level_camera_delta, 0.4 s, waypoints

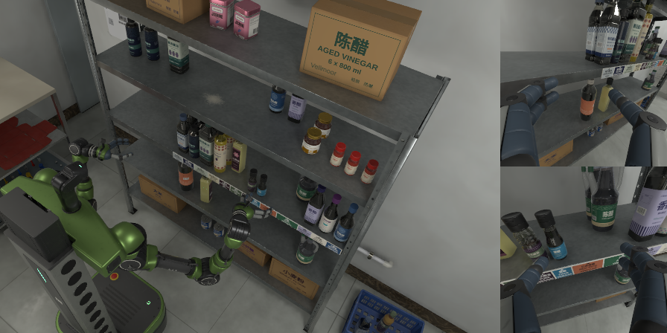R 154 1402 1048, 66 34 67, 71 0 -70, 106, tips 0 -62 145, 12 61 147, -12 61 147. L -507 1465 1401, 91 8 41, 41 1 -91, 74, tips 0 46 146, 12 -45 147, -12 -45 147. Base. Camera 2442, 6 74 67, 100 -8 0

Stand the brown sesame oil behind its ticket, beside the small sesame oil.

R500500500500500500500t500499500i500500500m500500500 L500500500500500500501t500500500i500500500m500500500 B503606500
